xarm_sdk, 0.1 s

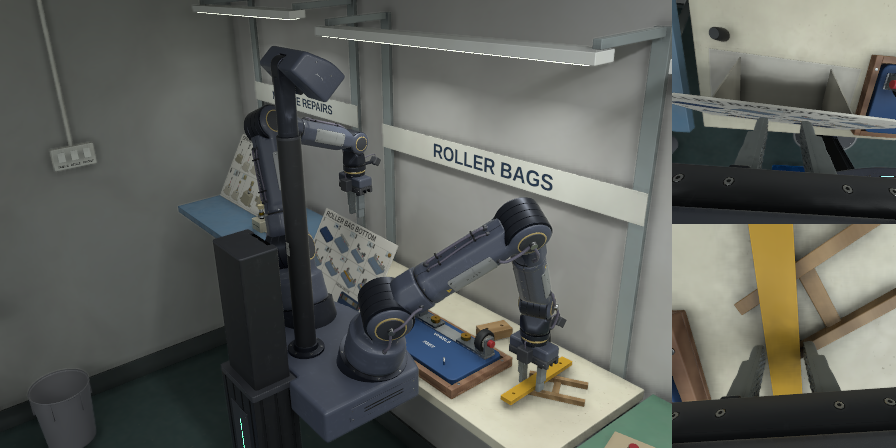R 423 -318 28, 0 0 -100, 4 -100 0, 39. L 392 350 297, 0 0 -100, 0 -100 0, 32. Base. Camera -690 -1156 1030, 51 77 -38, 82 -57 -6
right.set_servo_cartesian([423.0, -317.9, 27.5, 179.8, 0.2, 2.3])
right.set_gripper_position(301)
left.set_servo_cartesian([392.2, 349.7, 297.1, 179.8, 0.2, -0.2])
left.set_gripper_position(248)
base.move(0.0, 0.0, 0.0)

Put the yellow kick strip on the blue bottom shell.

right.set_servo_cartesian([423.0, -317.8, 27.6, 179.8, 0.1, 2.3])
right.set_gripper_position(148)
base.move(0.0, 0.1, 0.0)
